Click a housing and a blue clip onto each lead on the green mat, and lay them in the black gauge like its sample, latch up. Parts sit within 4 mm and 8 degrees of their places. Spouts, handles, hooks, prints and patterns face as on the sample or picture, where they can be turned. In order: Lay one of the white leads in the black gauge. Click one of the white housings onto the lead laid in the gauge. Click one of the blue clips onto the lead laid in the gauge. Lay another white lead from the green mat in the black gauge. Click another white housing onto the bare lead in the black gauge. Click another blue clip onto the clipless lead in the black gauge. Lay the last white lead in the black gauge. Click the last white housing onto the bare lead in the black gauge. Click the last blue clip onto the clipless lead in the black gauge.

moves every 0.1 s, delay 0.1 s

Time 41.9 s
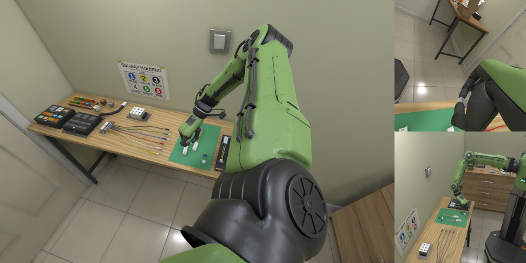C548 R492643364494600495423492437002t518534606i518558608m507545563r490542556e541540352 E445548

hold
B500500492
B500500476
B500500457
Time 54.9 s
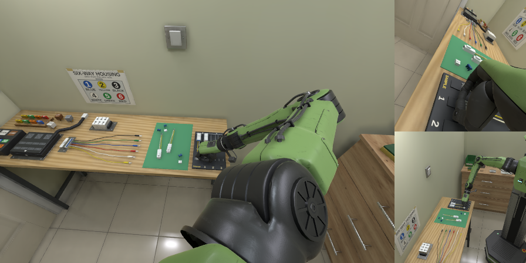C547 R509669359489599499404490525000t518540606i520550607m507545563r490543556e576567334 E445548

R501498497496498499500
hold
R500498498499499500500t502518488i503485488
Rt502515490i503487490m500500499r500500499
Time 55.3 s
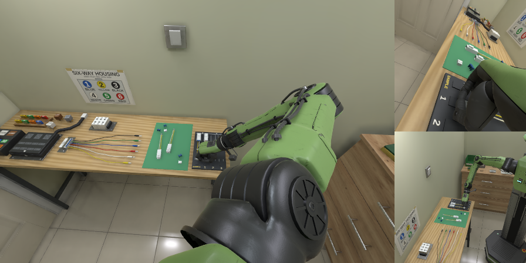C548 R509669357490599495403492523000t518540606i520550607m507545563r490543556e575565334 E445548

Rt502517489i503485489
Rt503520486i504483486
R500495499e500495500
R500486499e500487499
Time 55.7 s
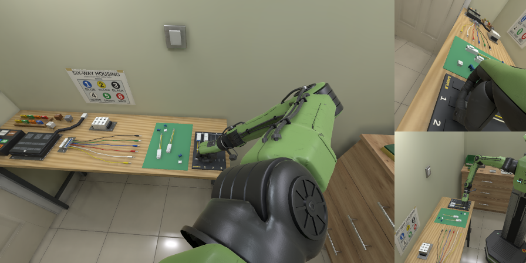C548 R509669357490599495403492522000t518541606i520550607m507545562r490543555e575565334 E445548

R500478499e500479500
R500475500t502516489i503487490m500501498r500501499e499476501
R500477500t501511492i502491493r500501498e500477500
R501483500t500506496i501495497m500501497e501483499
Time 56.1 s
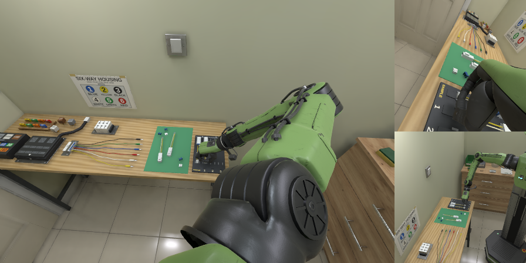C548 R509669358490599495403492522000t518541606i520550607m507546561r490544554e575565335 E445548

R501491499t499500499i500500499m500501498r499501498e501491499
Ri500501500m500499502r500500501
Rt500500499m500498505r500499504
Rm500498506r500498505
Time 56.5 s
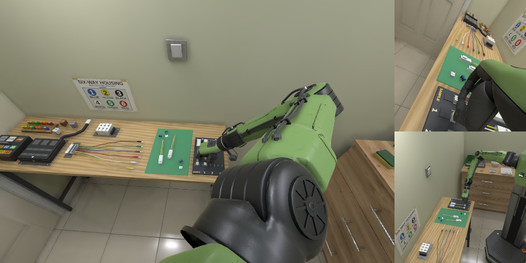C548 R509669357490599495403492523000t517539606i519552607m507545562r490543555e575565334 E445548

R499500500m499499505r500498504
Rr500499503
Rt500498502i499503504m500500502
Rt501486513i497519516m500500502
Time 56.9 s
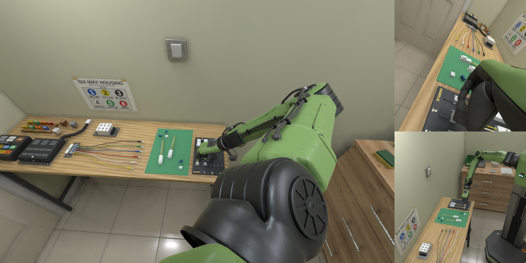C548 R509669357490599495403492523000t517539606i519552608m506544567r490542560e575565334 E445548

Rt501465519i496541518m500501504r500499503
Rt497459515i497548509m500500506r500499505
Rt499464504m500500506r500499505
Rt498481498
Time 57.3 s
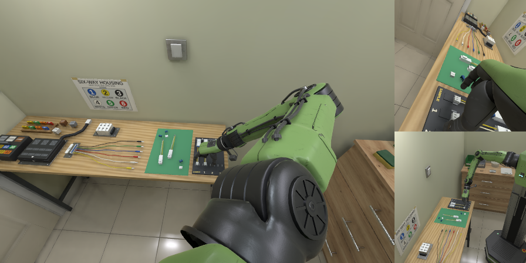C548 R509669357490599495403492523063t516496625i515603625m506544573r490540564e575565334 E445548

Rt499492498i500503499r500500502
Rr500500501
R499500500t499502501i500497501
R496496502501497500500t499511501i500489501
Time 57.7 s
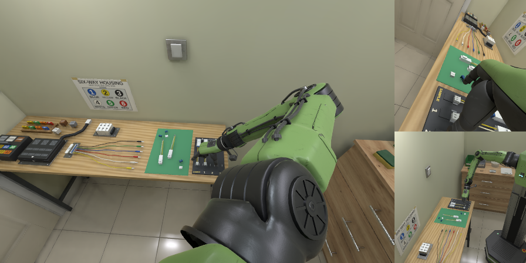C548 R509669357490599495403492523071t515488623i515605624m506544574r490540566e575565334 E445548

R491490503501493500500t500511501i500489501
R485484505501489499500t500512500i500487500
R480480506501485499500t500508500i500487500
R477477507501483499500i500487500
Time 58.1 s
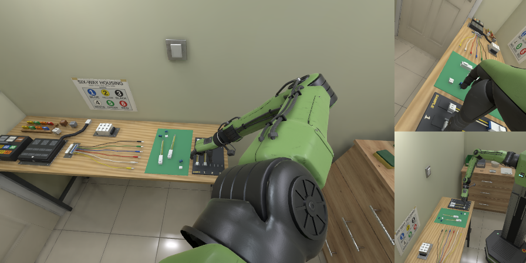C548 R503663359492600495401492507047t515504626i515587625m506544574r490540566e568559341 E445548

R475475507502482499500t500504498i500488500
R474473506502481499500t500511500i500488500
R474472506502481498500t500513500i500489500
R474471506502481498500t500512500i500495500
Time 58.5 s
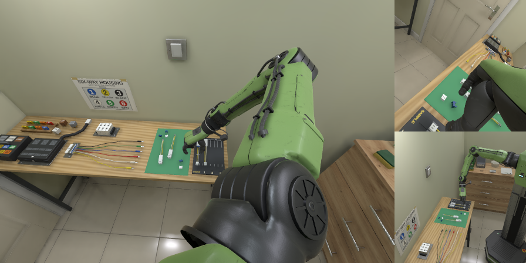C548 R493652362495600496402494480030t515513624i515572625m506544574r490540566e553547348 E445548

R474471506503481498500t500510500i500496500
R477473505503483498500t500502500i500499500
R481477503502486498500t501506499i501489498m500500499r500500499
R485481502502489499500t500501500i500499500m500499500r501500500
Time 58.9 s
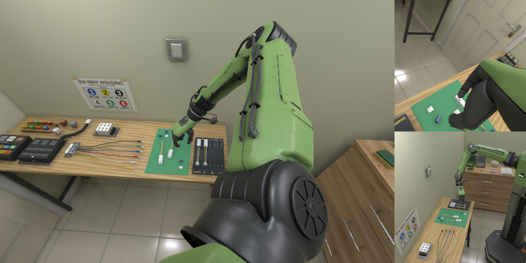C548 R483641364499600499410499456019t515521624i515567625m506544574r490540566e539536352 E445548

R488486502501491499500t500504500r501500500
R493492501t500508499i500495499m500500499r500500499
R498497500500498500500t502520495i503481494m500500497r499500497
Rt500500501i500503500m500501500r499500500
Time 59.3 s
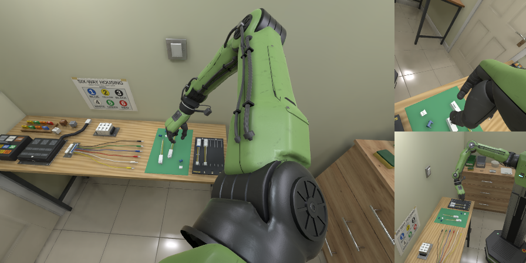C548 R480636365500600500414500448004t516532623i516558623m506543573r490540565e535533352 E445548

Rt499494502m500500502
Rr500500502
Ri499504501
R500501500
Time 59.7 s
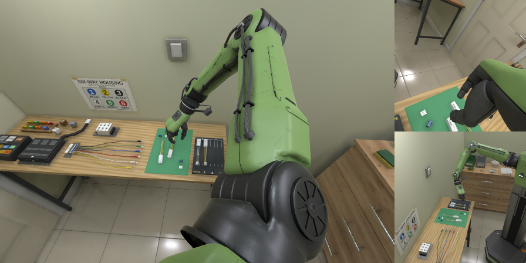C548 R480637365500600500415500448014t515526625i516568625m506543575r490540566e535533352 E445548

R500506500e500505500
R500513500e500513500
R499521500e500519500
R499526500e499523500
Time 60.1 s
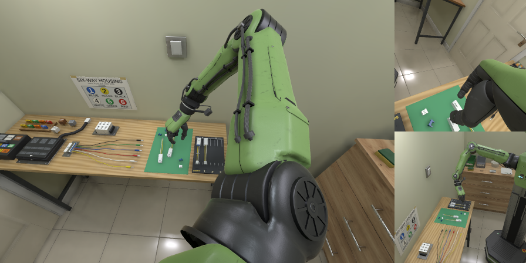C548 R480637365500600500414500448015t515526625i515568625m506543575r490540566e535533352 E445548

R499529500e499524500
R499527500e499523500
R499525500e500522500
R498524501e500522500
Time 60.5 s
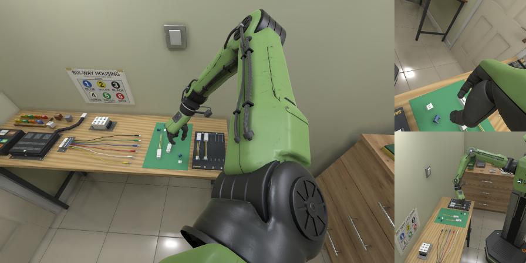C548 R480638365500600501414501448015t515526625i515568625m506543575r490540566e534533352 E445548

R498524501e500522500
R498524501e500522500
R499524501e500522500
R499520501e500522500
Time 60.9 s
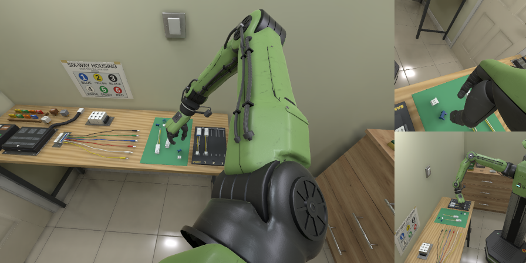C548 R480638365500600501414501448015t515526625i515568625m506543575r490540566e534533352 E445548

R499514501e500517500
R499506500
hold
hold
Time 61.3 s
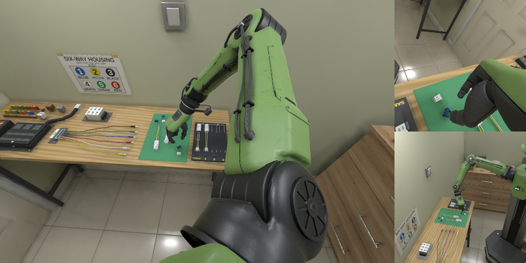C548 R480637365500600500414500448015t515526625i515568625m506543575r490540566e535533352 E445548

hold
hold
R500501500
R500505500e500505500
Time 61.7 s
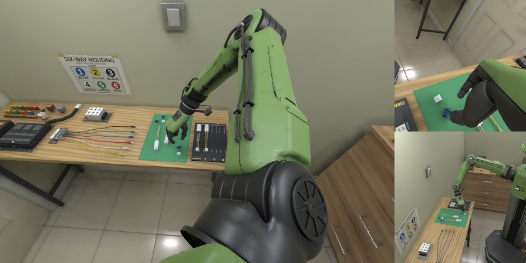C548 R480637365500600500414500448015t515526625i515568625m506543575r490540566e535533352 E445548

R500513500e500513500
R499521500e500520500
R499525501e499523500
R499523500e499523500
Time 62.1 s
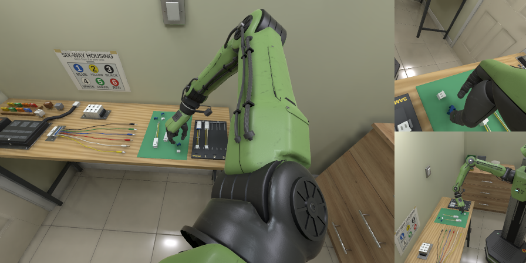C548 R480637365500600500414500448015t515526625i515568625m506543575r490540566e535533352 E445548

R499517500e500518500
R499508500
hold
hold
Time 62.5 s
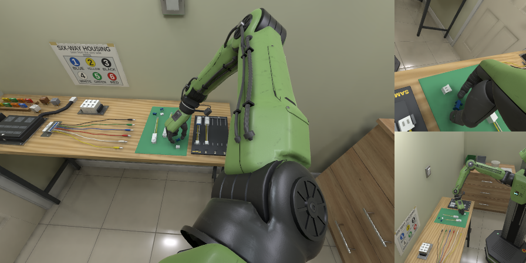C548 R480637365500600500414500448015t515526625i515568625m506543575r490540566e534533352 E445548

hold
hold
Rt500507500i500495500
R500500500
Rt500507500i500495500
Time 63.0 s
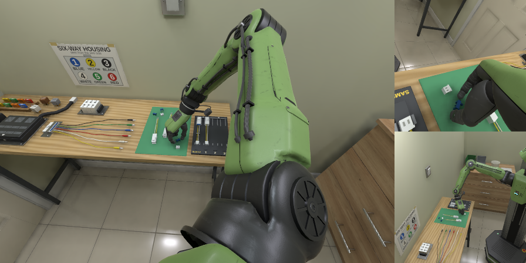C548 R480637365500600500414500448008t515531625i515565625m506543575r490540566e535533352 E445548

Rt500505500i500495500
Rt500505500i500495500
Rt500501499i500499499
Rt501506498i501495498m500500499r500500499
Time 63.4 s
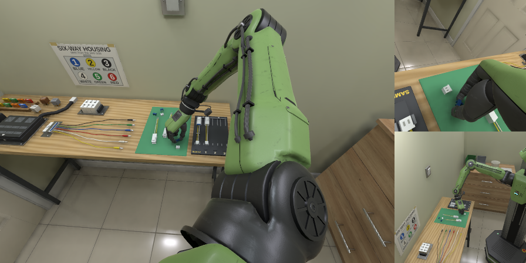C548 R480637365500600500414500448004t515534625i515562626m506543575r490540566e534533352 E445548

Rt501510497i501491497m500500497r500500497
Rt501512496i502489497
Rm500500497r500500497
Ri502489497m500500497r500500497
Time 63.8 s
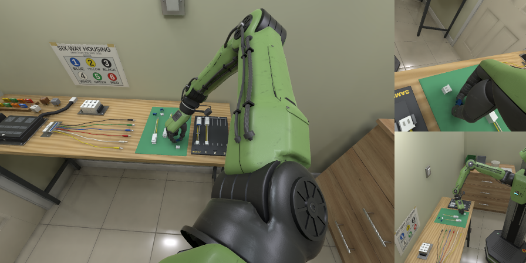C548 R480637365500600500414500448002t515536624i516561625m507544572r490540563e535533352 E445548

Rm500500497
Rm500500497r500500497
hold
Rm500500497r500501497
R500498500
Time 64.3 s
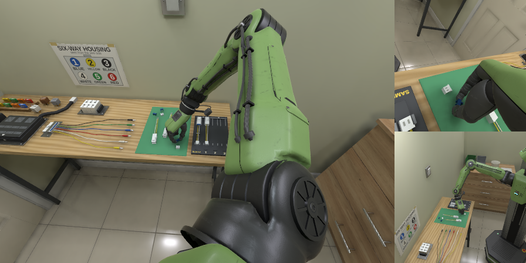C548 R480637365500600500414500448002t515536624i516561626m507544568r490540559e535533352 E445548

R500493500m500500497r500501498e500493500
R500486500e500485500
R500478499t502510497m500501498r500501499e500480500
R500473499e500477500
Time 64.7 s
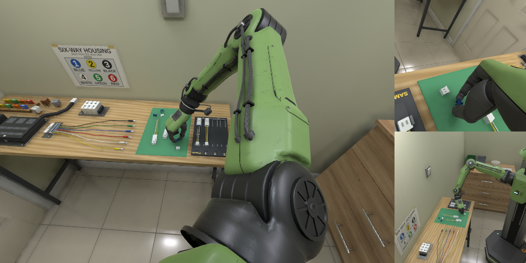C548 R480636365500600500414500448002t515536624i516561626m507544565r490542557e534532352 E445548

R500472499e500476500
R501474499e500477500
R501477499e500478500
R502476499e500478500
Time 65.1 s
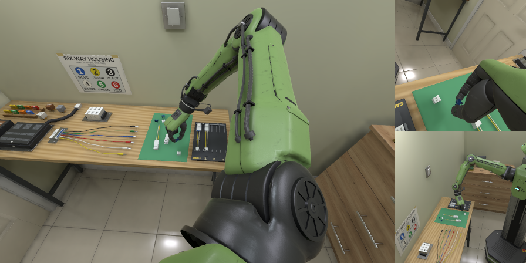C548 R480635365499600499415499448002t515535624i516561625m507545564r490542556e535531352 E445548

R501477499e500478500
R501479499e500478500
R501485499e500482500
Re500491500
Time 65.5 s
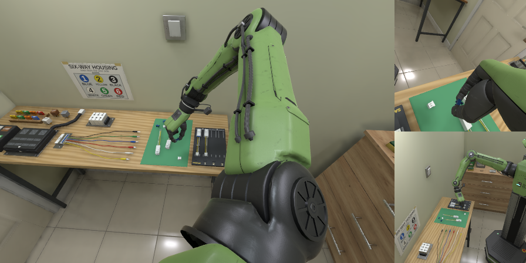C548 R480636365500600500415500448002t515535624i516561625m507545564r490542556e535532352 E445548

hold
hold
hold
hold
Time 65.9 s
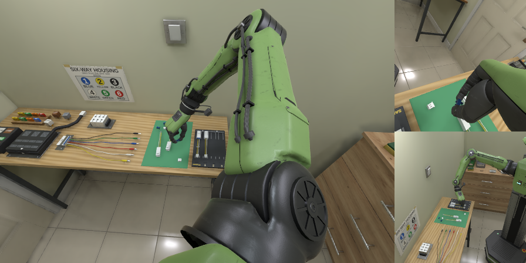C548 R480637365500600500414500448002t515535624i516561625m507545564r490542556e535533352 E445548

R500498500
R500494500e500494500
R500487500e500486500
R500480499e500480500
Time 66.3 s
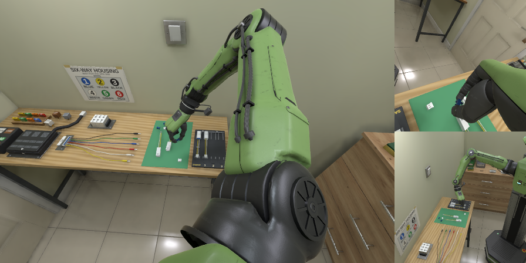C548 R480637365500600500414500448002t515535624i516561625m507545564r490542556e534533352 E445548

R500479499e500479500
R500484499e500483500
R500493500e500492500
R500499500e500498500
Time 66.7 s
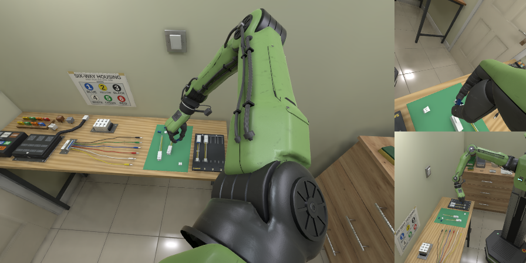C548 R480637365500600500415500448002t515535624i516561625m507545564r490542556e535533352 E445548

hold
hold
hold
R500500502500504500500
R501501505500508500500
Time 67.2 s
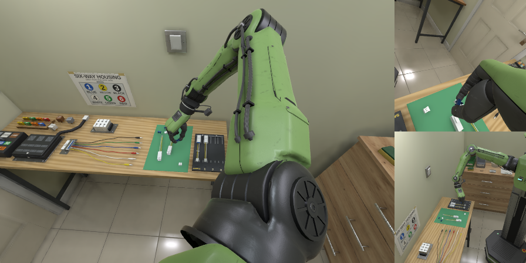C548 R480637365500600500414500449002t515535624i516561625m507545564r490542556e535533352 E445548

R502502508500511501500
R502503511501514501500
R503504512501516501500
R503504512500518502500
